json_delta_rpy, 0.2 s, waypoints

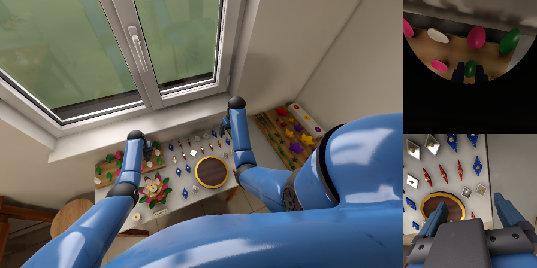R 524 -341 964, 0 0 -100, 0 -100 0, 94. L 611 146 837, 10 1 -100, 1 -100 -1, 24. Base. Camera 98 -23 1705, 52 -18 -83, -33 -94 0

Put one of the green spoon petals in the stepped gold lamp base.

{"right": {"position": {"x": -0.1, "y": 0.0, "z": 0.0}}, "left": {"position": {"x": -5.1, "y": 2.9, "z": 24.6}, "rotation": {"roll": 0.0, "pitch": 0.0, "yaw": -2.5}, "grip": 0.24}, "base": {"forward": 0.0, "left": -0.1, "turn_left": 0.0}}
